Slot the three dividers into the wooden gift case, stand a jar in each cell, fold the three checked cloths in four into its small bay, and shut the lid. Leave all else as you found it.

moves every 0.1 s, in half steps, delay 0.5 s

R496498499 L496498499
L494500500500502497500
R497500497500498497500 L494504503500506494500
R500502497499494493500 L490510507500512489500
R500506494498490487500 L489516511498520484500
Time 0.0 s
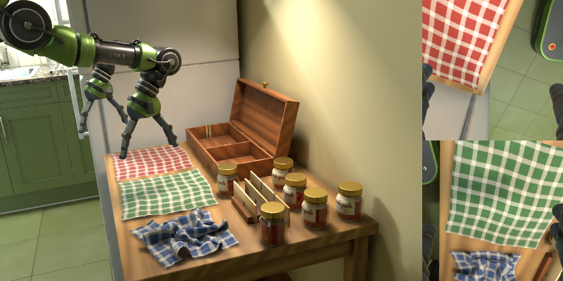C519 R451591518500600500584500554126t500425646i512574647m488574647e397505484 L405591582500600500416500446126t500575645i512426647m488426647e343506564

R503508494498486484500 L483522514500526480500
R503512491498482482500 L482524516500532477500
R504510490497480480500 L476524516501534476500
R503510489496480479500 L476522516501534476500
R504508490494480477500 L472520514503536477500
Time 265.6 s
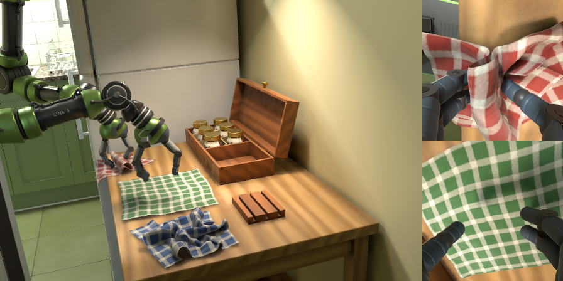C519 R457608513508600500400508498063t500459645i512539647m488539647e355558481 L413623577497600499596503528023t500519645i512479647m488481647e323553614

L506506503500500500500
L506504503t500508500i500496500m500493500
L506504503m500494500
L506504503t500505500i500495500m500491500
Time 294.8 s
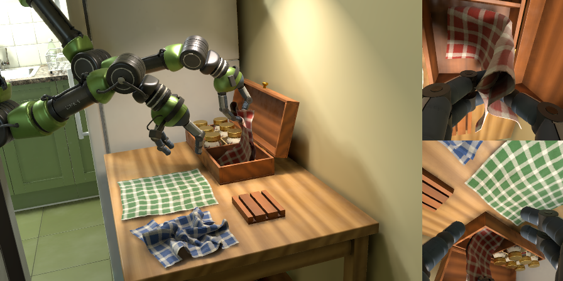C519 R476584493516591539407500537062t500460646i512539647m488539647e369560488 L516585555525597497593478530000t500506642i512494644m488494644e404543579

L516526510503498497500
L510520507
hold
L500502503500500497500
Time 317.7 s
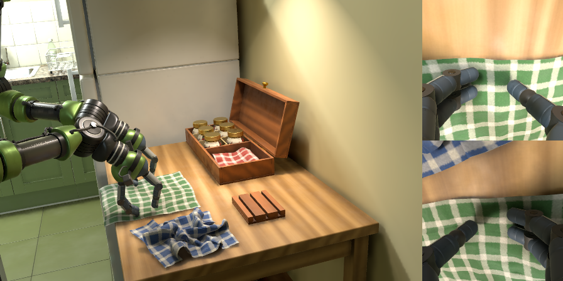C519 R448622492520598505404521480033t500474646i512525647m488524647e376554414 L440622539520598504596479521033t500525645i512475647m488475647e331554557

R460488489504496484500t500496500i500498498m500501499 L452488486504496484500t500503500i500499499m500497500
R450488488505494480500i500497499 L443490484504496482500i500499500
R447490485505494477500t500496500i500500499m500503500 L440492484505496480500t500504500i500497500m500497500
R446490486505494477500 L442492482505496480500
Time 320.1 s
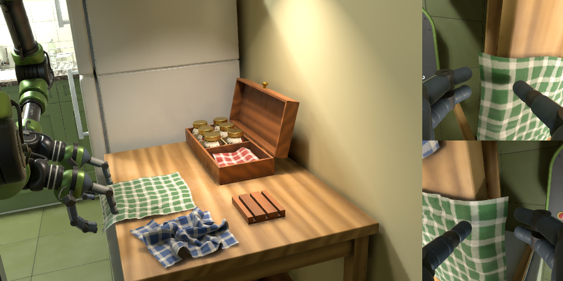C519 R423625486548587514417550475045t500469645i512531646m488531646e410549401 L410625531548586514583450524044t500531645i512470647m488469646e352547594

R511492503t500502501i500496501m500496501 L513492504t500492498i500506499m500506499
R504490501t500502502 L504490501t500498500i500503500m500503500
R500488500t500500502i500497501m500497501 L500488500t500497501i500504500m500504500
R499486499t500503501i500496500m500495500 L499486499t500499502i500504501m500503501
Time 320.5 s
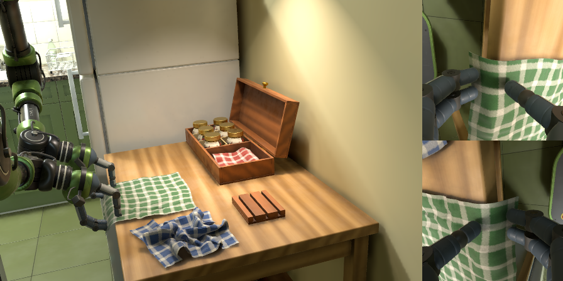C519 R427626487548587514417550475029t500477644i512524646m488524646e404549399 L414626532548587514583450524030t500523644i512476646m488476646e345547592

R499486499t500504499i500496499m500496499 L499486499t500497501m500504500
R500486500t500514494i500489496m500489496 L500486500t500496500i500505500m500505500
R500488500t500504500i500496500m500495500 L500488500t500495500i500506500m500505500
Ri500498501 L499490501t500495500i500506500m500505500
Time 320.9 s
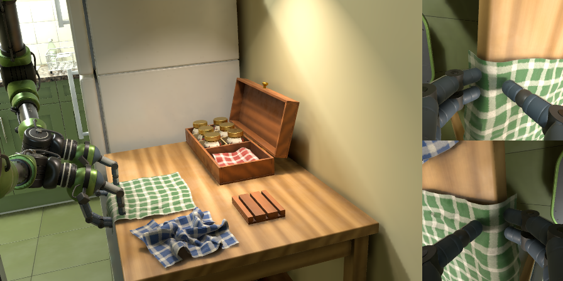C519 R429625488548587514417550475024t500480645i512521647m488520647e400549398 L416624533548587514583450524024t500520644i512479646m488479646e341547590

R499494499t500498503i500500502m500499502 L497494500t500496500i500505500m500505500
R497498500i500500501m500500501 Lt500496499i500503499m500503499
R497498500t500510496i500492497m500492497 Lt500489495i500509496m500509497
Rt500503499i500497499m500497499 Lt500497499i500503499m500502499
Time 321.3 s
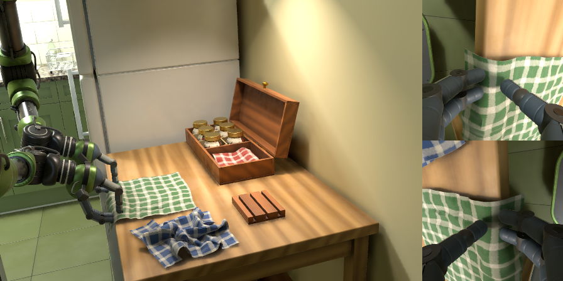C519 R429622488548587514417550475007t500489643i512513645m488512645e400548397 L416622533548587514583450524016t500517645i512484647m488483646e341547591

Rt500509496i500492497m500492497 Lt500493497i500506498m500505498
Rt500500503i500499502m500499502 Lt500501503i500501502m500501502
Ri500499502m500499502
Rt500499503i500499502m500499502 Lt500500503i500501502m500501502
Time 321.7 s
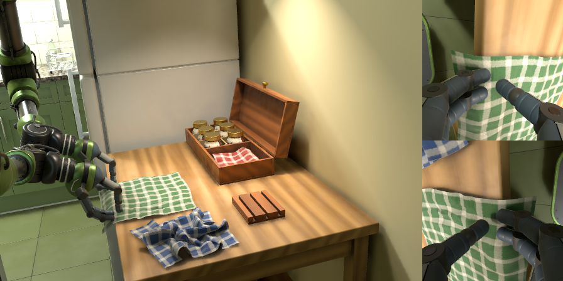C519 R429621488548587514417550475007t500488645i512513646m488511647e400548397 L416621533548587514583450524006t500511645i512489646m488488646e340546591

Rt500501500i500499500m500498500 Lt500499500i500501500m500501500
Rt500513493i500490495m500490495 Lt500488494i500509496m500509496
Rt500523486i500482491m500482490 Lt500478487i500518491m500518491
Rt500527482i500479488m500478487 Lt500473482i500523487m500522488
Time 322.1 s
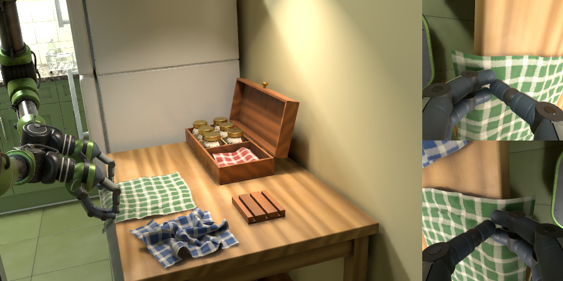C519 R429621488548587514417550475000t500494644i512507646m488506646e401548397 L416621533548587514583450524000t500506644i512494646m488493646e340546591

Rt500519488i500484492m500483491 Lt500481488i500517491m500516492
Rt500511494i500491496m500490495 Lt500488493i500511494m500510495
Rt500504498i500496498m500496498 Lt500496498i500505498m500504498
Rt500502499i500497499m500497499 L499498499t500498498i500503498m500503498
R499498499t500496500i500502500m500503500 Lt500504500i500497500m500498500
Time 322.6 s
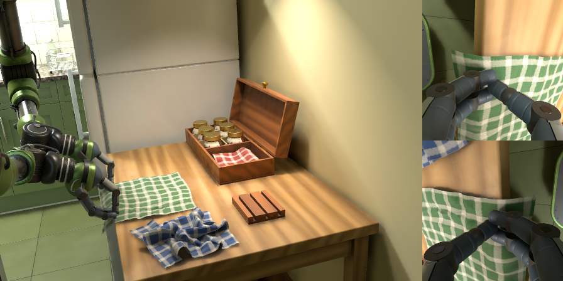C519 R429621488548587514417550475000t500498643i512503645m488503645e401548397 L416621533548587514583450524000t500502643i512497646m488496645e340546591

R497496500t500487502i500511502m500511502 L497496497t500513502i500489501m500490501
R496494499t500484502i500513502m500514502 L496494499t500516503i500486502m500487502
R496492499i500512502 L496492499t500515503i500487502m500488502
R496492499t500490501i500509500m500509500 L496492499t500510501i500490501m500491501
R496490499t500492501i500508500m500508500 L496492499t500508500i500492500m500492500
R494492497 L493492499t500505500
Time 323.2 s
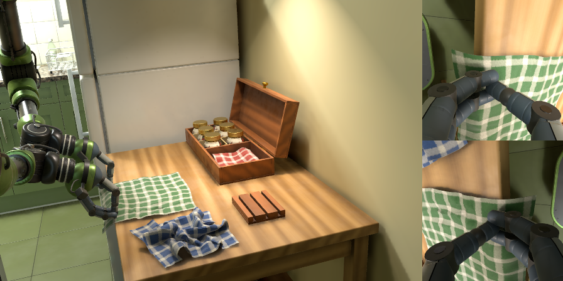C519 R429621488548587514417550475000t500498643i512503645m488503645e401548397 L416621533548587514583450524000t500502642i512498645m488497645e341546591

R491492497500500497500t500494500i500506500m500506500 L493492499500500497500t500505500i500494500m500494500
R491494497501500496500 L491492497501500496500
R490492499503500494500t500495500i500505500m500505500 L491492497503500494500t500505500i500495500m500495500
R489494497503500494500 L489492497503500494500
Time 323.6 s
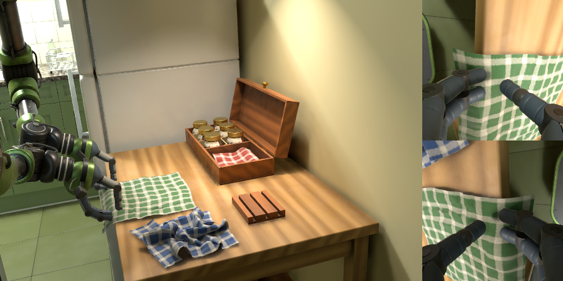C519 R428620487548587514417550475017t500482645i512516647m488516647e402548397 L415620532548587514583450524017t500518645i512484647m488484647e341546592

R489492497501500493500t500495501i500505500m500505500 L489494497503500494500t500505501i500495500m500495500
R489494497501500493500 L489494497m500496500
R489492497t500495500i500506500m500506500 L489494497501500496500t500505500i500494500m500494500
R489494497501500496500i500504500 L490492496501500493500
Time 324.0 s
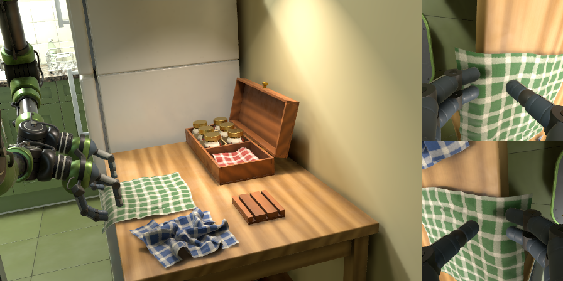C519 R427619487549586515418551475031t500475645i512523647m488523647e404548397 L414619532549586514582449524031t500524645i512477647m488477647e343546594

R489492497501502496500t500495500i500506500m500506500 L489492494t500506500i500494500m500494500
R489494497501500493500t500496500 L490494496501500493500
R489496497501500493500t500494500i500506500m500506500 L489496497t500506500i500494500m500494500
R489502497 L489502497501500496500
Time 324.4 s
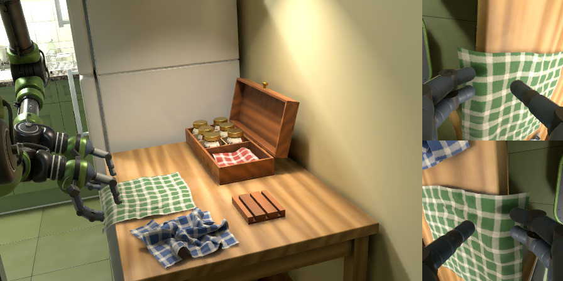C519 R426618487552584516419554476041t500470646i512528647m488528647e408548398 L413618532552584515581446523040t500529646i512472647m488472647e348546595

R489510497t500494500i500506500m500506500 L487510496t500506500i500494500m500494500
R487520496t500496500i500504500 L487520496t500504500m500496500
R489524494t500497500i500503500 L487524496t500503500m500497500
R490524496 L490524496
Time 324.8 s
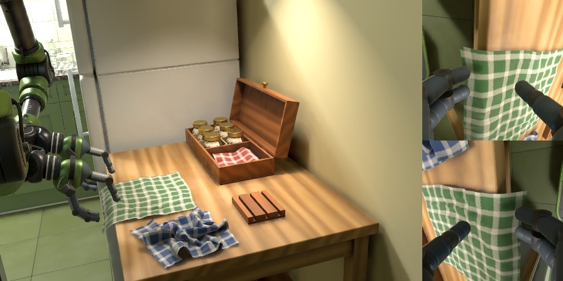C519 R424617486554582516421557477052t500465646i512534647m488534647e411548400 L411616531555582516579443523052t500535646i512466647m488466647e353546596

R496526499t500497500i500503500m500503500 L494526497t500503500i500497500m500497500
R500532500 L500532500
R506538503i500503500m500503500 L506538503m500497500
R513540504 L513540504
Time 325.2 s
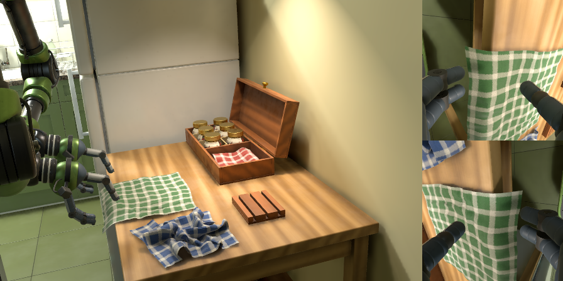C519 R423618486556581517422558477063t500459646i512540647m488539647e413549402 L410618531556581516578442523064t500541646i512460647m488460647e357547596

R521534507t500499500 L521534507t500501500
R531524508 L530524510
R537512511501500499500t500501500i500499500m500499500 L536514512t500499500m500501500
R540504511t500501500 L540504511t500499500
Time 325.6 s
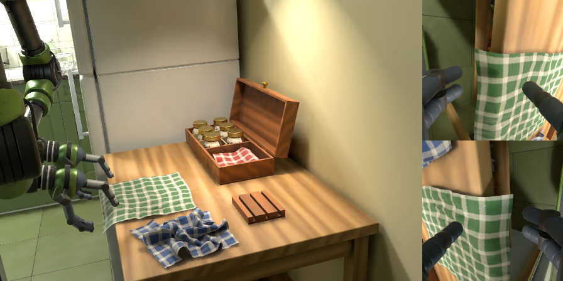C519 R422622486556581517422558477069t500456646i512542647m488542647e414550405 L409622530556581516578442523069t500544646i512458647m488458647e359548594

R530498510t500503500i500498500m500498500 L533498510501500499500t500497500i500502500m500502500
R517494505t500513498i500490499m500490499 L518494504t500487498i500510499m500510499
Rt500505500i500496500m500497500 Lt500495500i500504500m500504500
Rt500515498i500487499m500487499 L500496500t500484497i500513498m500513498
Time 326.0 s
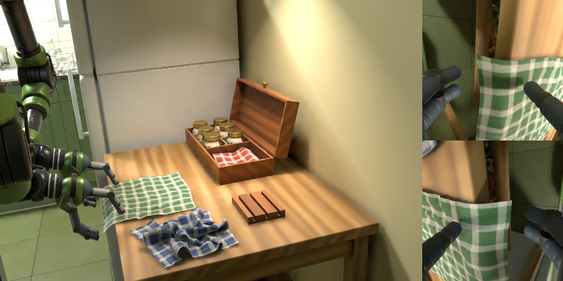C519 R425628487556581516422558477071t500455646i512543647m488543647e409551405 L412628531556581516578442523071t500545646i512457647m488456647e354549591

Rt500495501i500503500m500503500 Lt500505501i500497500m500497500
hold
R499498499
Rm500503500
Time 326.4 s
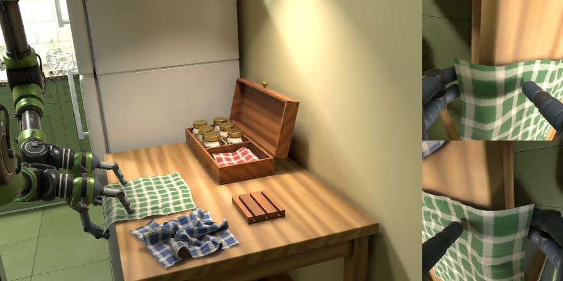C519 R430629488556581517422559477064t500460645i512541647m488541647e403551403 L417628533556581517578441523064t500540645i512459647m488459647e346549589

hold
hold
hold
hold
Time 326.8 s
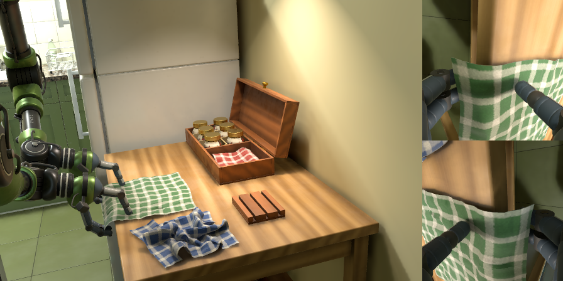C519 R430628488556581517423559477057t500463645i512537646m488537647e403551403 L417628533556581517578441522057t500537645i512463646m488463646e346549589

R496496499t500501500i500499500m500499500 L496496499
R491494497t500507499i500495500m500495500 L491492497t500493499i500505500m500505500
R489490497t500503500i500497500m500497500 L489490497t500497500i500503500m500503500
R489490497t500505500i500495500m500495500 L489490497t500495500i500505500m500505500
R490490496t500504500i500495500m500495500 L490490496t500496500i500505500m500505500
R490490496t500505500m500495500 L490488496t500495500i500505500
R491490497t500505500i500495500m500495500 L491488497t500495500i500505500m500505500
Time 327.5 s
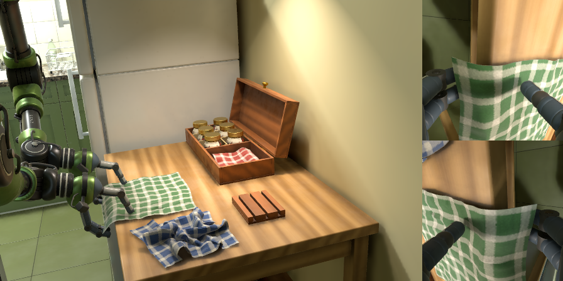C519 R430628488557581517423559477063t500459646i512540646m488540646e403550402 L417628533556581517578441522064t500541646i512460646m488460646e346549589

R491488497t500505500i500495500m500495500 L491488497t500495500i500505500m500505500
R493490499t500505500i500495500m500495500 L493490499t500495500i500505500
R496490499t500505500i500495500m500495500 L496490499t500495500i500505500m500505500
R500490500t500504500i500495500m500495500 L500490500t500495500i500505500m500505500
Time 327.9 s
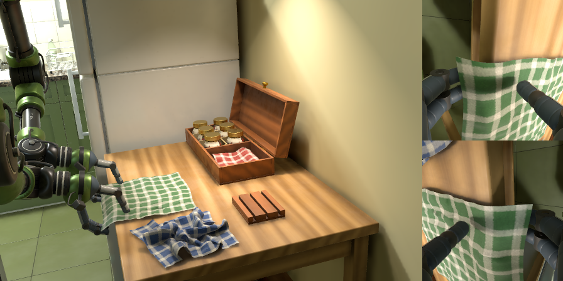C519 R429627488557581517423559477053t500465646i512535646m488535647e405550402 L416626533556581517578441522054t500535646i512465647m488465646e348548590

R500488500t500505500i500495500m500495500 L500490500t500495500i500505500
R503488500t500504500i500495500m500495500 L503488500t500495500i500505500m500504500
R503488500t500505500i500495500m500495500 L503488500t500495500i500505500m500504500
R504490501t500504500i500495500m500495500 L504490501t500496500i500505500m500504500
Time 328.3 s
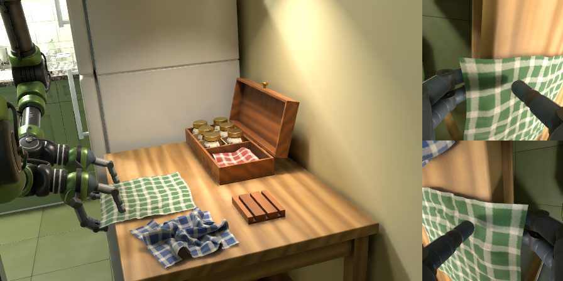C519 R427625487556581517423559477041t500471645i512529646m488529647e407550402 L414625532556581517578441523042t500529646i512470647m488470646e350548592

R504492501t500505500i500495500m500495500 L504492501t500495500i500505500m500504500
R504494501t500505500i500495500m500495500 L504494501t500496500i500505500m500504500
R504494501t500505500i500495500m500495500 L504494501t500495500i500505500m500504500
Rt500504500i500495500m500495500 Lt500496500i500505500m500504500
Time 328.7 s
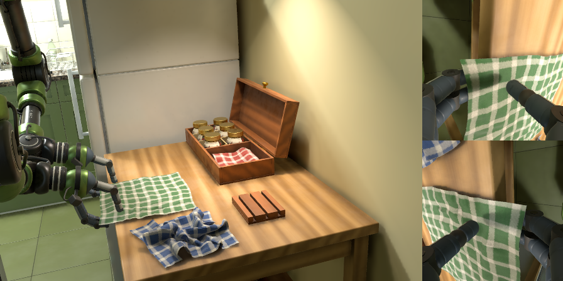C519 R427623487556581517423559477030t500476645i512524646m488523647e407549402 L414623532556581517578441522031t500523645i512476647m488475646e350548592

R501496501t500504499i500498499m500497499 L503496500i500504500m500504500
R501498501t500512495i500491497m500491497 Lm500504500
Rt500504499i500497499m500497499 Lm500504500
Rt500508497i500493498m500493498 Lt500495498i500504499m500503499
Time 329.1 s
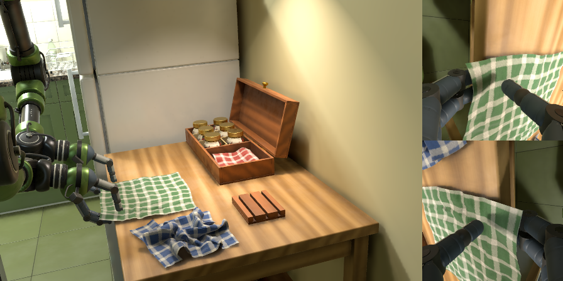C519 R428622487556581517422559477019t500482645i512518646m488518647e406549401 L415622532556581517578441522020t500518645i512482647m488480646e348547592

Rt500496503i500501502m500501502 Lt500497500i500503500m500502500
Rt500503499i500497499m500497499 Lt500496498i500503499m500503499
Rt500513494i500490496m500489496 Lt500488495i500510496m500510497
Rt500519489i500485493m500485492 Lt500499500i500501500m500500501
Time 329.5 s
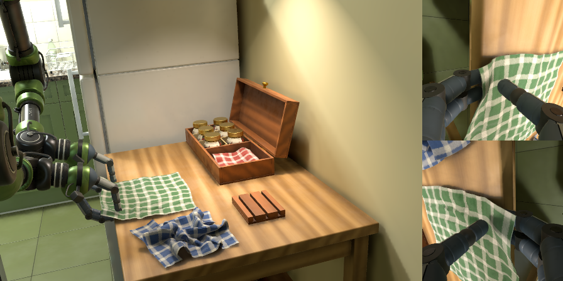C519 R429621488556581517423559477007t500488644i512513645m488512646e406549400 L416621533556581517578441522012t500514645i512487647m488484646e347547592

Rt500513494i500490496m500490496 Lt500494497i500506498m500505498
Rt500508496i500493498m500492497 Lt500489495i500510496m500509496
Rt500510495i500492497m500491496 Lt500486493i500512495m500511495
Rt500518489i500485493m500484492 Lt500479488i500518491m500517492
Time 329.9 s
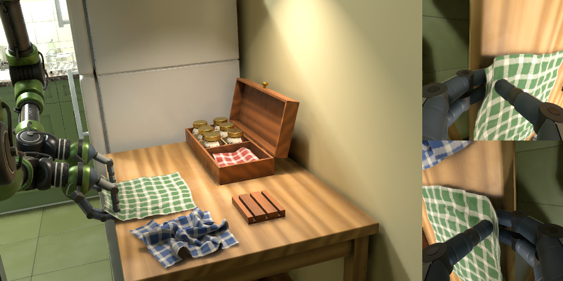C519 R429621488557581517423559477001t500491644i512509645m488509646e406549400 L416621533556581517578441522005t500511645i512490646m488487646e347547592

Rt500521487i500483491m500482491 Lt500479486i500519490m500517491
Ri500483491 Lt500479487m500517492
Li500519490
Rm500482491
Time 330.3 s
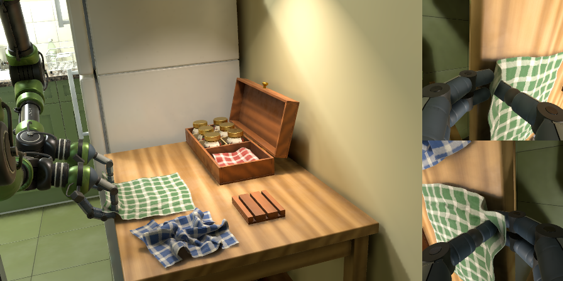C519 R429621488557581517423559477000t500496642i512506644m488506644e406549400 L416621533556581517578441522000t500507643i512493645m488491645e347547592

Ri500483491 Lm500516492
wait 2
R503494497499500501500 L501494504499500501500
R506488500499500504500 L504490504499500504500
R511480500497500509500 L510480504497498509500
R516472501497500511500 L514474505497498511500
R520466503495500514500 L518466507496500516500
R523462503495500517500 L523462508496500516500
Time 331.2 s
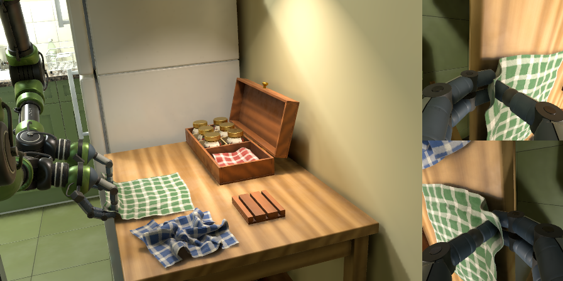C519 R429621488556581517423559477000t500496642i512505644m488506644e406549400 L416621532557581516578441522000t500504642i512494645m488494644e347547592

R527462504495500517500 L527462510496500518500
R531464505495500520500 L531464511495500520500
R537468508493500521500 L538470512495500523500
R544472509493500524500 L543472514493500524500
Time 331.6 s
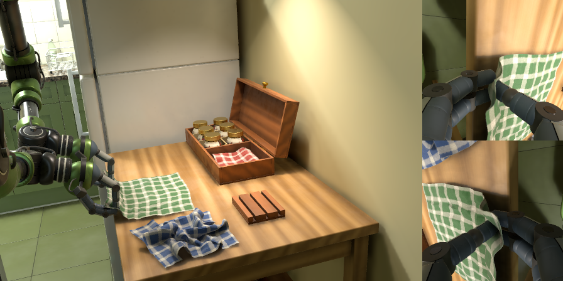C519 R430619488553583516420556476000t500496642i512505644m488506644e402548398 L417619533553583516580444524000t500504642i512495645m488494644e343547592

R548476511492500526500 L548476514492500526500
R551478511493500527500 L550476515490500527500
R552478512493500527500 L551478516490500527500
R552480512493500527500 L553480515492500526500
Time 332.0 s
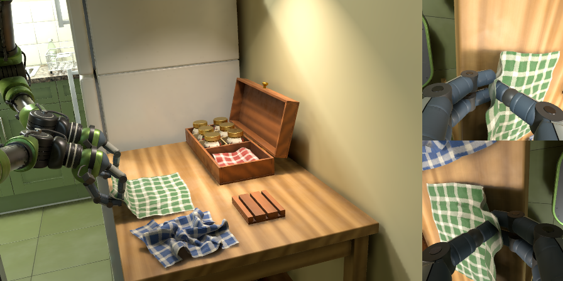C519 R434613489545588513415547475000t500496642i512505644m488506644e392547395 L421613534544589513585454525000t500504642i512495645m488494644e331546587

R551484511490500527500 L553486515492500526500
R550492509490500527500 L550492515493500527500
R548500511490500527500 L550500515492500528500
R547506509492500528500 L550506515492502528500
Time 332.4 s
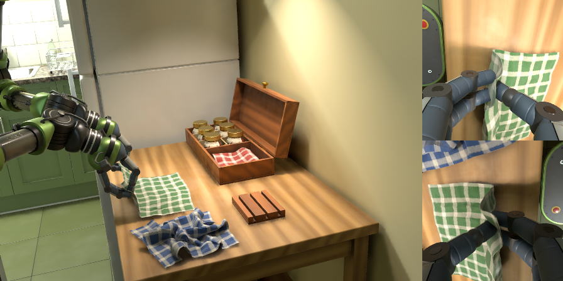C519 R442609491529595509409531473000t500496642i512505644m488506644e376550404 L429609536529595509591470527000t500504642i512495645m488494644e324550569

R547510509492500528500 L550510515492502528500
R545510508492500528500 L550512515492500528500
R544512509492500528500 L547512515492500528500
R541514509490500527500 L545514514493500527500
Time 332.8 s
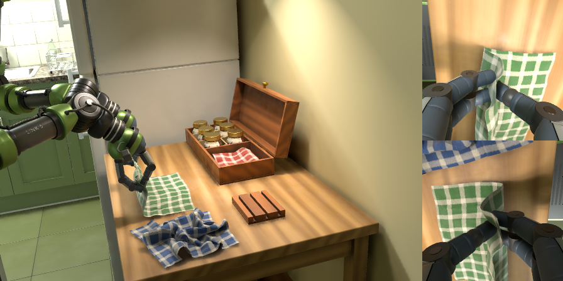C519 R448607493516599505405517472000t500496642i512505644m488505644e374554414 L436607538516599505594483528000t500504642i512495645m488494644e329553560

R540516508492500526500 L540516514493500524500
R535520507492500523500 L536520512495500523500
R530524504495500520500 L530524510495500520500
R524526504493500518500 L526526508495500520500
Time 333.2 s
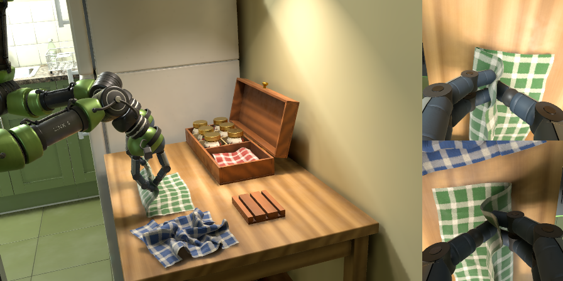C519 R456609495501600501404501472000t500496642i512505644m488505644e379557427 L444608539501600500596499528000t500504642i512495645m488494644e342558552

R524528504495500517500i500484492 L523528508496500518500
R524528504495500517500 L523528508496500518500
R524528504495500517500 L521528510495500517500
R521526504496500516500t500521487 L520526508496500516500
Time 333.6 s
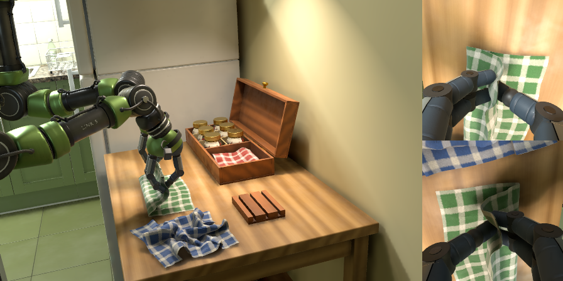C519 R462611497486599496405485472000t500496642i512504644m488505644e388559437 L450611541486599496595514528000t500504642i512495645m488494644e356560548

R516520501496500513500 L516520507496500513500
R511514500497500509500 L511514506
L506508503499500504500
hold
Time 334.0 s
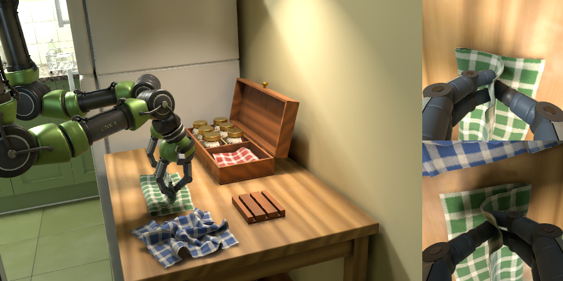C519 R466616498476597493407475473000t500496642i512504644m488505644e395560443 L454616542476597493593525527000t500504642i512495645m488494644e366560547

L499500501
hold
hold
Rt500518489i500487493m500485492 Lt500482489i500516492m500514493
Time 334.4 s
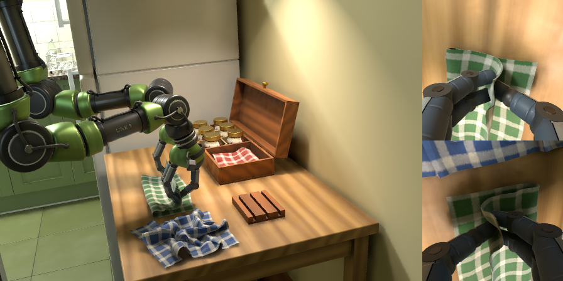C519 R469620498468594491410467473000t500496642i512504643m488505644e401559448 L457620543468594490590533527000t500504642i512495645m488494644e373559547

Rt500506496i500496498m500495497 Lt500494497i500506497m500505498
Rt500492502i500508502m500506501 Lt500508502i500494501m500494502
Rt500487503i500511503m500511502 Lt500513504i500489502m500490503
Rt500486504i500512503m500511503 Lt500514504i500489502m500489503
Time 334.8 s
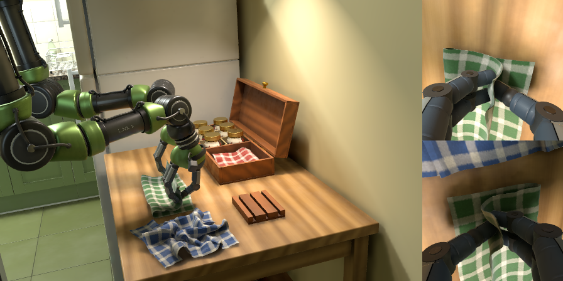C519 R469620498467594491410466473000t500496642i512504644m488505644e401559448 L458620543467594490590534526000t500504642i512495645m488494644e374559547

Rt500491503i500507502m500507502 Lt500509502m500493501
Rt500497501 Lt500503500i500497500m500498500
hold
Rt500493500i500508500m500508500 Lt500507500i500493500m500493500
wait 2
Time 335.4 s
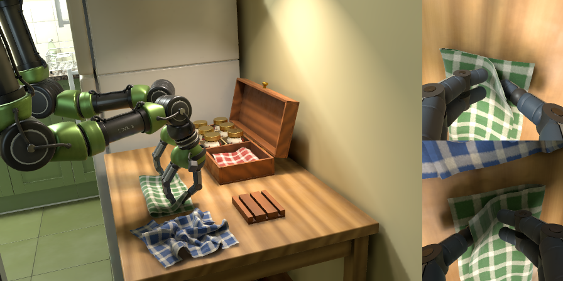C519 R469620498467594491410466473014t500484645i512515646m488515646e401559448 L458620543467594490590534527014t500516645i512485646m488485647e374559547

Li500497500
hold
Lm500499500
Rt500499500i500501500m500501500 L499496499t500501500i500498500m500498500
R497496500
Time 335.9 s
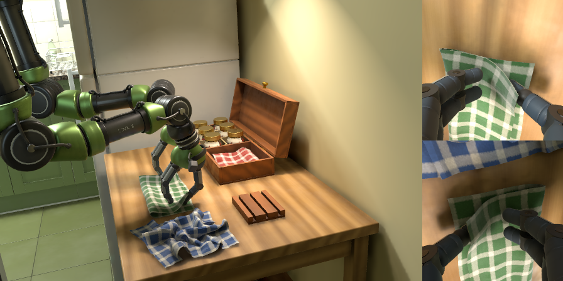C519 R469620498467594491410466473027t500477646i512521647m488521647e401559448 L458620543467594490590534527026t500523645i512479647m488479646e374559547

Lt500501500
hold
R500498500 L501498501
R504498501 L503496503
R511496503 L510496504
R520494505 L516494504
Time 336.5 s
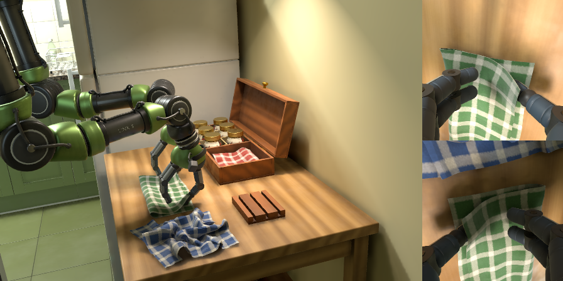C519 R469620498467594491410466473033t500474646i512525647m488525647e401559448 L458620543467594490590534527033t500526646i512475647m488475647e374559547

R524492507 L521494507
R527492507 L524492507
R524490507500500497500 L524490507501500499500
R521482507503500491500 L521486507501500496500
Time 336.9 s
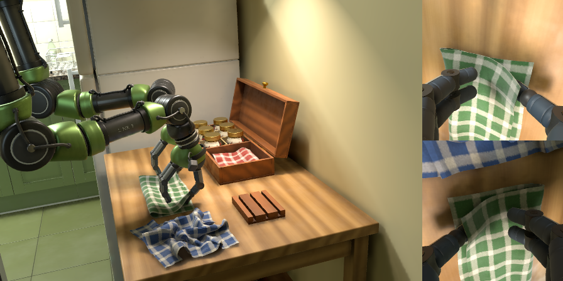C519 R469620498467594491410466473034t500474646i512525647m488525647e402559448 L458620544467594490590534527034t500526646i512475647m488475647e374559547

R516472504504500484500t500499500i500501500m500501500 L517478505504500490500
R511464503508500477500 L513470504505500480500
R506460497508504474500t500495500i500505500m500504500 L506464503508500474500
R503460486512510476500i500504500 L500464500508500472500
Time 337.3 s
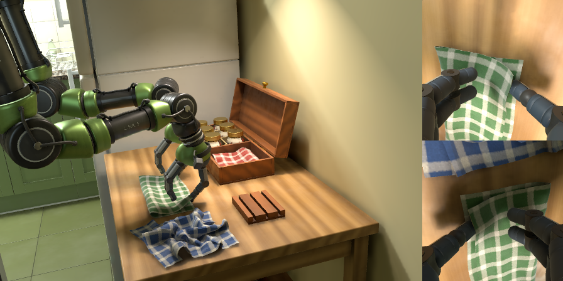C519 R473619499467594491410466473034t500474646i512525647m488525647e405559450 L461619545467594490590534527034t500526646i512475647m488475647e377558547

R501460476514518480500t500494500i500506500m500507500 L494468500510500470500
R501462465517524483500i500505500 L489474497510500467500
R501464459518528484500t500494500i500506500m500506500 L484478496511500466500
R498466456518530487500i500505500m500505500 L482480496511500466500
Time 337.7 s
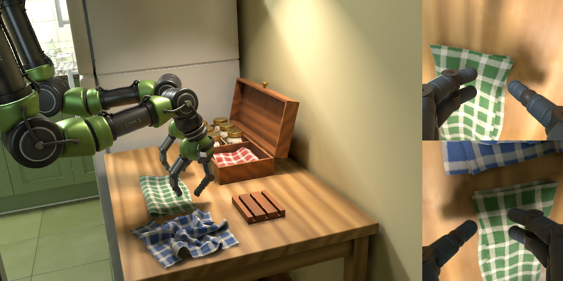C519 R477615500474596492408473473035t500474646i512525647m488525647e404559450 L465616546471595492592530527034t500526646i512475647m488475647e378558547

R498466456518532487500t500494500i500506500m500506500 L479480496511500466500
R498466456520532488500t500495500i500506500m500506500 L479482496509500465500
R500470460517528488500 L480484497508500469500
R500474466515522490500 L483488497505502474500
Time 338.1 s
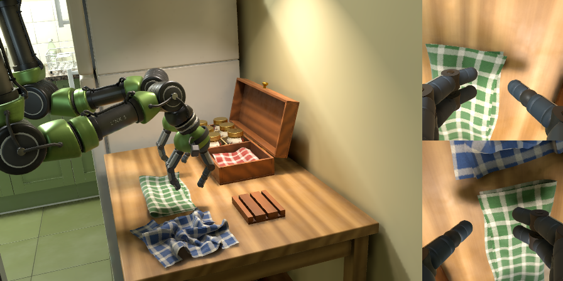C519 R478609498486599501403487479047t500468646i512531647m488531647e397560445 L465611546488599497595512528034t500526646i512475647m488475647e369559547

R498482479510516493500 L490490499505502483500
R498490487
L499496499501500496500
hold
